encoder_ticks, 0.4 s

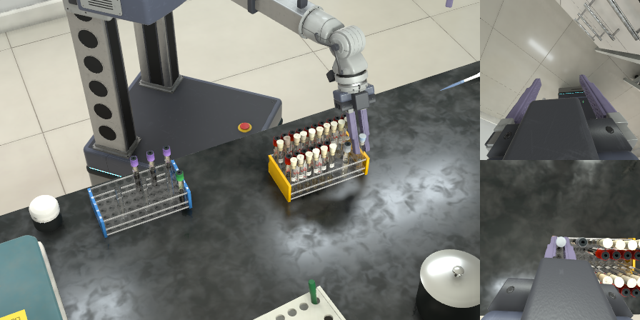R joints 25 128 128 -11 -66 26, 717 -527 83, 30 -33 -90, -75 -67 0, 12. L joints 0 157 186 0 -90 0, 793 170 58, 0 0 -100, 0 -100 0, 80. Torso joints 607. Camera 930 -1725 1284, -27 64 -72, 93 36 -2
2333,128,128,1925,1300,2339,12,2048,157,186,2048,1024,2048,80,607

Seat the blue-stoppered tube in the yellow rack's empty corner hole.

2333,128,128,1925,1299,2339,27,2048,157,186,2048,1024,2048,80,607
